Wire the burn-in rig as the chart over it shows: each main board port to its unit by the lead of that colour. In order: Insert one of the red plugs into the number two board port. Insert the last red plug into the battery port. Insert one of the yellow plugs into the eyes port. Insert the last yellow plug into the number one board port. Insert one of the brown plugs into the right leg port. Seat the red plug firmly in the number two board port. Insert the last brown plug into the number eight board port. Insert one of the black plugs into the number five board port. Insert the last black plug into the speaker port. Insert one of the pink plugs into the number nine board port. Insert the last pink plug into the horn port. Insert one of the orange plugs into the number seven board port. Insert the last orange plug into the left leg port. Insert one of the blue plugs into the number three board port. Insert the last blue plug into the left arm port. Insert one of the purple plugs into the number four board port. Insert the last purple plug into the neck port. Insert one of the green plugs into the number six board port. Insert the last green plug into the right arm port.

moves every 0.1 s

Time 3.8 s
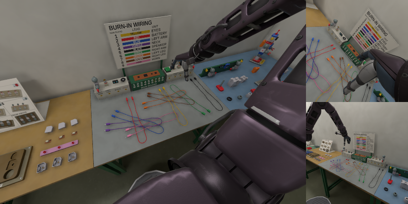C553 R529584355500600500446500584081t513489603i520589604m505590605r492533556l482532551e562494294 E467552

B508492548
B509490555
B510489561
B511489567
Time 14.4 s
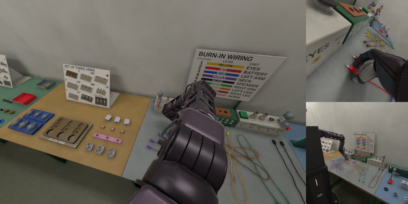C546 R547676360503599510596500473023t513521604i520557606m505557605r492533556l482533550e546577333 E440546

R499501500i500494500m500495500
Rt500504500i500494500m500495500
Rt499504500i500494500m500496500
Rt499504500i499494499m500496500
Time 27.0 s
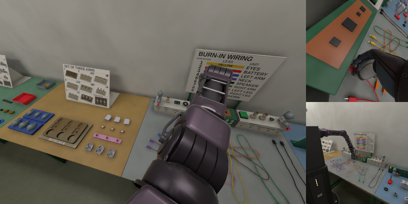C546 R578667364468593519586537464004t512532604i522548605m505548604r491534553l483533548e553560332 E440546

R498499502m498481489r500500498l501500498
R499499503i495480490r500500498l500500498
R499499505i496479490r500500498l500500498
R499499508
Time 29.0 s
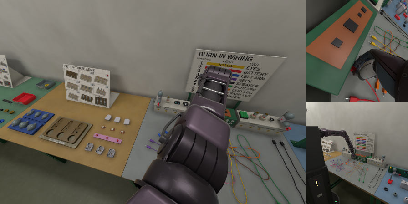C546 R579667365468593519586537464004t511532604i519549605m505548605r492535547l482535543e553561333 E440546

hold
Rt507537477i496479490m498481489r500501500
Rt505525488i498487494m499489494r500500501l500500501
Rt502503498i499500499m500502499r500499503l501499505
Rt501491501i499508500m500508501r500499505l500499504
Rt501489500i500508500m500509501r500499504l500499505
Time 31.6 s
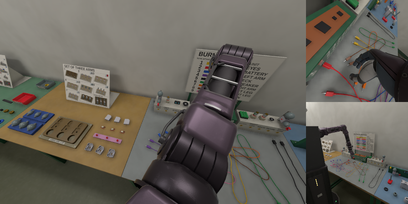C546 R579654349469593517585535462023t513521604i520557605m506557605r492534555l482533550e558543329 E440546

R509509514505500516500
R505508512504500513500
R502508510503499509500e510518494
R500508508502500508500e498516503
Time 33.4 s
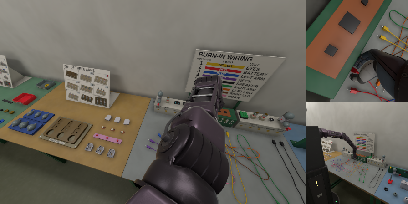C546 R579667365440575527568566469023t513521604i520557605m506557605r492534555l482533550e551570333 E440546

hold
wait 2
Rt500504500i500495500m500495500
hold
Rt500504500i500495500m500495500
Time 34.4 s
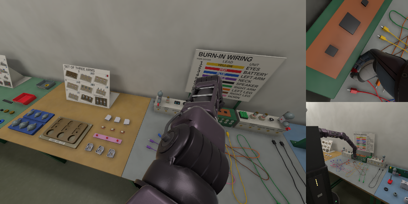C546 R579667365440575527568566469011t513525605i520548606m506550606r492534555l482533550e551570333 E440546

Rt500503499i500499499m500497498
Rt501511498i499496498m499493498r500500499
Rt501517495i498493497m499491497r500500497l501500498
Rt502518494i498491497m499491496
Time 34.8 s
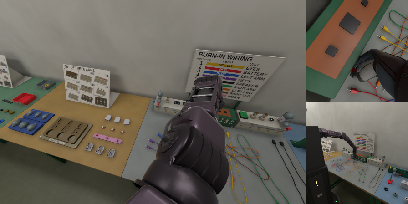C546 R579667365440575527568566469009t513526604i520547605m505549606r492534555l482533549e551570333 E440546

Rt502518494m499490495
Rt502517494i498491496r500500498l500500498
Rm500490495r500500498
Rt501514495i498492497m501491496r500500498l500500498
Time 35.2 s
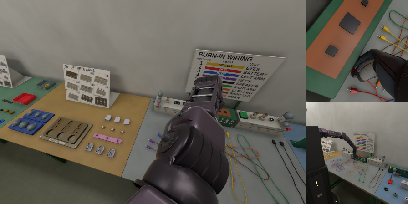C546 R579667365440575527568566469007t512527604i520547605m504548605r492534551l482533546e551570333 E440546

Rm500492496r500500498l500501498
Rt503523491i498488495m499488494r500500498
Rt504529487i497485493m498485492r500501498l500501498
Rt504530486m499484491e503501499
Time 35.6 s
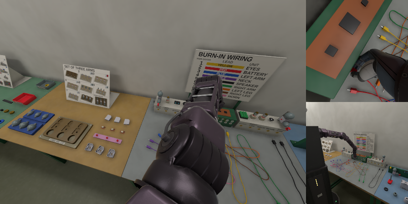C546 R579667365440575527568566469006t513528604i520546605m508548605r492535549l482534544e551570333 E440546

R498498500t504530485i496484493m497483491r500501498
R498498503t504531484i496483492l500501499
R498498505m498482490r499501499
R497498507t506533483i496481491m499481489
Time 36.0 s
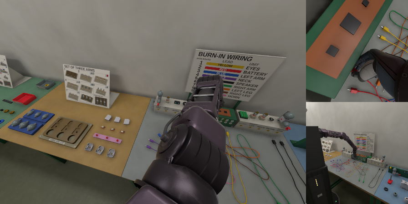C546 R579667366440575527568566469006t511529604i521546605m506548606r492536547l482535543e551569333 E440546

R497498509t507536480i494480490m498479487
R497497509t507537478i494479489m498478486
R497497509t508536478e503500498
R499497509i495478488
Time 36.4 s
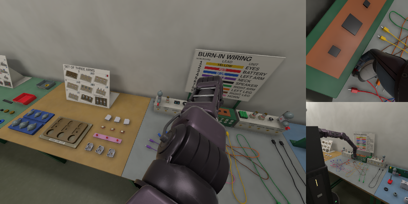C546 R579667367440575526568566468005t510530603i519547606m505548606r491536547l482535543e551570333 E440546

R500497508t508536478i496479489m498479487
R500498508
R499500508
R499500508
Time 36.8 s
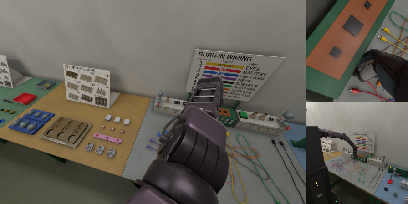C546 R580667368440575527568566468005t509530603i519547606m506549606r491536547l482535543e552571332 E440546

hold
hold
hold
R498499501
R498500497
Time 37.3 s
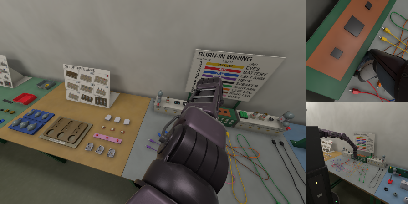C546 R580667368440575527568566468005t509530603i519547606m506549606r491536547l482535543e552571332 E440546

R497500495
R497500493
hold
R497499494
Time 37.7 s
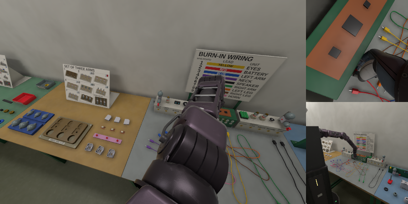C546 R580667366440575528568566469005t511530604i520547606m506549606r491536547l482535543e552569331 E440546

hold
hold
hold
Rt505532482i496482491m497482489
Rt502515494i498492497m499492496
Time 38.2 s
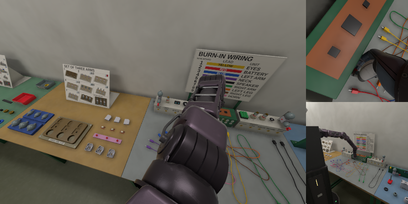C546 R579667366440575528568566469006t512530604i521547606m507549606r491536547l482535543e552568331 E440546

Rt500499500i500501500m500501500
Rt500497500i500503500m499503500
Rt499496500i500504500m500504500
Rt500492500i500510499m500509499r500500501l500498502
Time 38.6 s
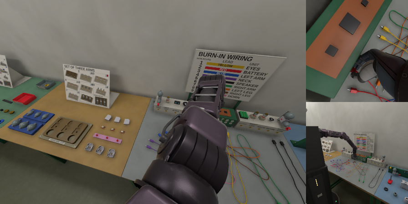C546 R579667365440575527568566469014t512526604i520551606m507553606r491536547l482535543e553568332 E440546

Rt500494500i499508499m499506499r500498505l500499502
Rt501497501i500504500r500499504l501498505
Rm499500500l500500503
R500497497r500500502l500500502
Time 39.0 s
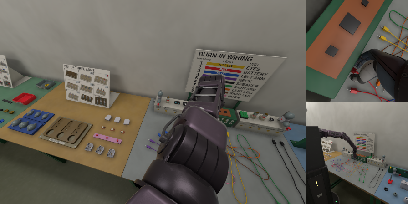C546 R579667365440575527568566469024t512521605i520557606m506558605r491535552l482534547e552568332 E440546

R501494493l500500501
R503486483r500500502l500500501
R504477471l500500501
R502471460r500500502l501500501
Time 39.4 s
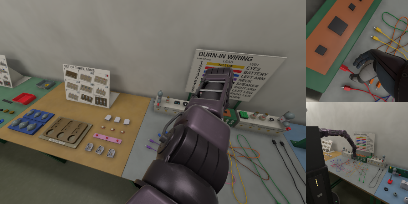C546 R581662359440575528568566469023t512521605i520557606m506557605r491534553l481534548e555560331 E440546

R498471455
R494475458l501500501e504467496
R492480465e499475498
R494488478
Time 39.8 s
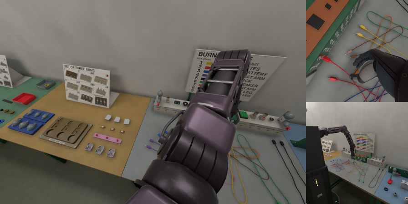C546 R579652343440575528568566469023t512521605i520557606m506557605r491534555l482533549e558545329 E440546

R496495490l500499501
hold
hold
hold
hold
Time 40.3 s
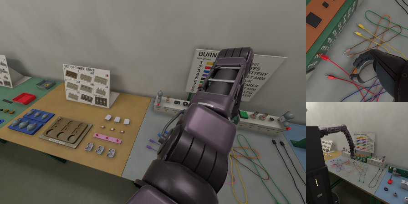C546 R579651341440575527568566469023t512521605i520557606m506557605r491534555l482532550e558543328 E440546

hold
R499496499e499498501
R499489499e499491501
R499480500e500482500
R499473500e501476499
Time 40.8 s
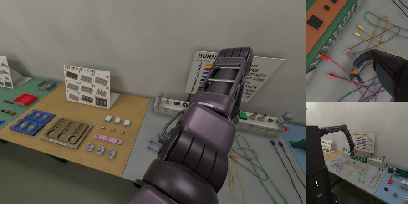C546 R579651341440575527568566469023t512521605i520557606m506557605r491534555l482532550e558543328 E440546

R499471499e500474499
R498476499e500479500
R498479499e499481501
R498480500e500482501
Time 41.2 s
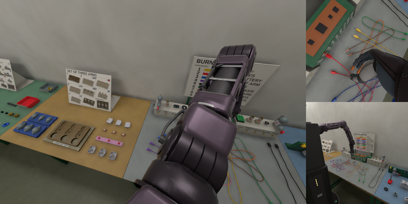C546 R579649342440575528568566469023t512521605i520557606m506557605r491534555l482532550e558540328 E440546

R499479499e500481501
R499481499e500483502
R499487499
hold
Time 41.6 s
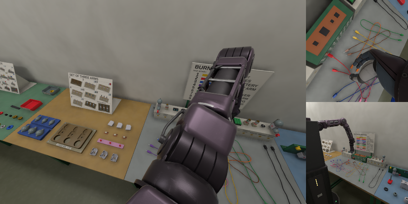C546 R579651341440575528568566469023t512521605i520557606m506557605r491534555l482532550e558542328 E440546

hold
hold
hold
R498500500499499500500
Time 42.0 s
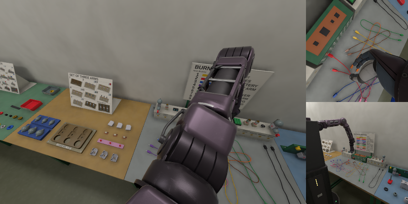C546 R579651341440575527568566469023t512521605i520557606m506557605r491534555l482532550e558543328 E440546

R494504502494494498500
R488509505488488495500
R483513508484484492500
R480515510483483489500
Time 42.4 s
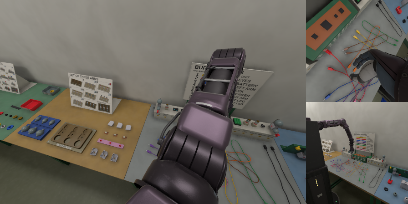C546 R575654343441580509575559470023t512521605i520557606m506557605r491534555l482532550e554545332 E440546

R479517509484485486500
R478518509488487484500
R477519508491488483500
R476519508496490482500
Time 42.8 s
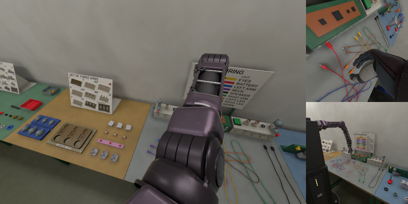C546 R568662345459589483590537477023t512521605i520557606m506557605r491534555l482532550e547551336 E440546

R476519507502492480500
R475520507506493480500e516526491
R476520508513493481500
R477521510521494482500
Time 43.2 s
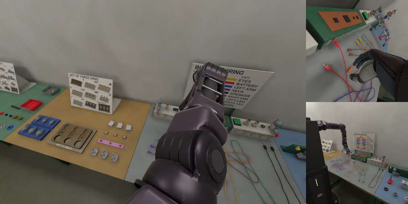C546 R560670348485598485598513487023t512521605i520557606m506557605r491534555l482532550e551561333 E440546

R480525507523495486500
R483528505520496490500
R488523502512498495500
R493511500505499498500
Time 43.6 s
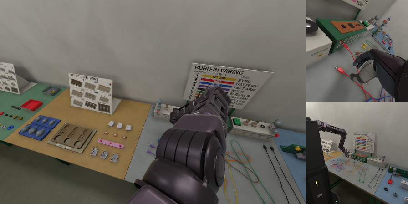C546 R555680351500600509600500494023t512521605i520557606m505557605r491534555l482532550e557580325 E440546

hold
R499500499
hold
R501503501t500499500i500502500m500501500
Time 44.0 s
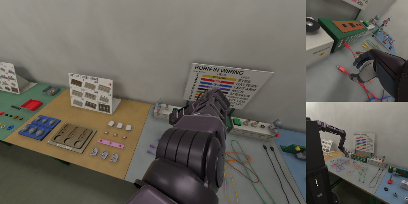C546 R554681351500599510600500494023t512521605i520557606m505557605r491534555l482532550e557581325 E440546

R503512506
R506523511501501500500
R507534512
R505536509
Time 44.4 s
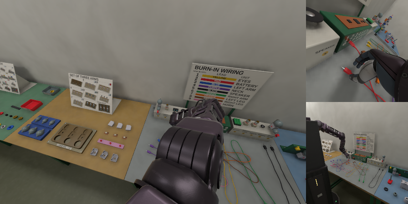C546 R557691356500599510600500493026t512520605i520559606m506558605r491534555l482532550e555590321 E440546

R502529504500500500500
R500517501
hold
hold
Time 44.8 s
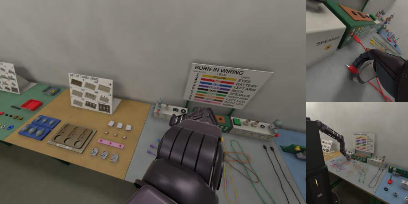C546 R558697356501599510600500493025t512520605i520559606m506558605r491534555l482532550e551599318 E440546

Rm500501501
hold
Rt500505500i500495500m500498501
Rt500506500i500494500m500496501
Rt500506500i500494500
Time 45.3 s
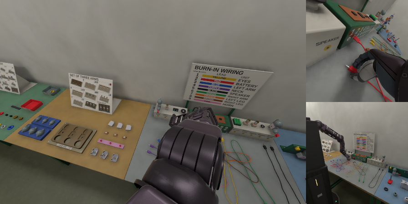C546 R558697357501599510600500493019t512524605i520555606m506556605r491534555l482532550e551599318 E440546

Rt500505500i500493500m500495500
Rt500505500i500493500m500495500
Rt500505500i499493500m500495500
Rt500501499i499498499m500495500
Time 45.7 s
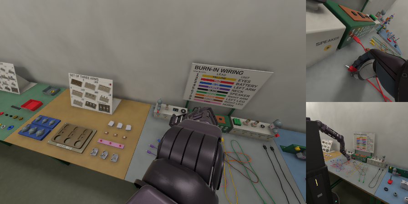C546 R558697357501599510600500493010t512528605i521549607m506551605r491534555l482532550e551599318 E440546

Rm500495500
Rt501509498i499493498m499498499
Rt502517495i499491497m499497498r500500498l500500498
Rt503522492i498488496m499494497l501500498
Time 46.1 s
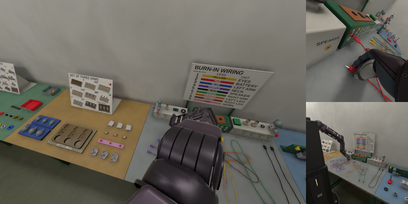C546 R558697356501599510600500493007t512529605i521548606m505550605r491534554l482533549e551599318 E440546

R498495498t503521492m500493497r500500498l501500498
R498487498r500500498l501501498
R498467495t503517494r500500498
R497448488t503513496i497491497m499494498r500500498l500500498e521446519
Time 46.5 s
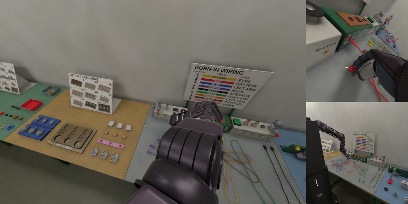C546 R557689355500599511600500493006t511530604i521547606m506550605r491534552l483533547e554593320 E440546

R495443482t504515495i497490497m499494497r500500498l500500498e514435524
R493450480t504518494i497489496m499493497r500500498
R494469485t505519493i497488495m500492496r500500498l500501498
R496485492r500501498
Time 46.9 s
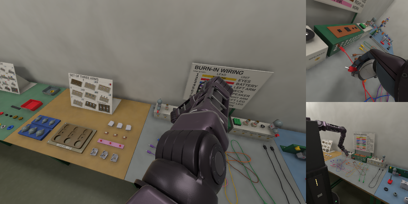C546 R555673349500599511600500494006t511530605i521547606m505550605r492534550l482534545e556570329 E440546

Rr500501498
Rt505518494i497489496m500493497l500501499
Rt504514496i497491497m500495498r500501499
Rt504514495l500501499
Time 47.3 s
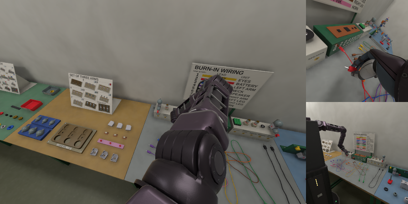C546 R555672349500599511600500493006t511530605i521547606m505550605r492535548l482535543e556569330 E440546

Ri497490496r500501499
B500500499
B497497492
B492491479
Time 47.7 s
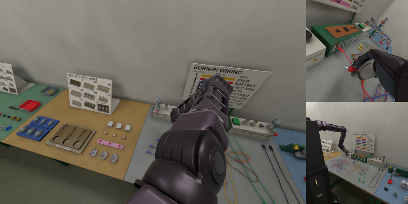C546 R556672349501599511600500493006t511530605i521547606m505550605r492536547l482535543e556569330 E440546

B487484464
B481478451
B477474440
B473471432
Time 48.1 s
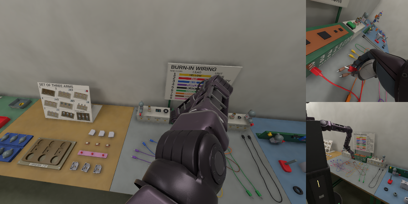C546 R556672349500599510600500493006t511530605i521547606m505550605r492536547l482535543e552569329 E440546

B472470427
B471469425
B472470426
Rt505514495m499494497 B474472433
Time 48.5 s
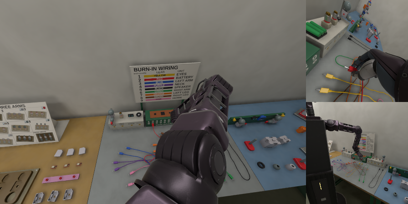C546 R555672348500599510600501493006t512530605i521547606m505550605r492536547l482535543e550569330 E440546

B477475441
B482480453
B488486466
B494492482
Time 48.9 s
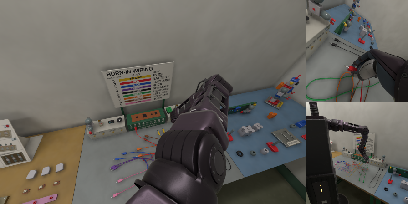C546 R554672348500599511600501493006t513529605i521548606m505548604r492536547l482535543e553569330 E440546

Rt503515495m500496498
hold
hold
hold
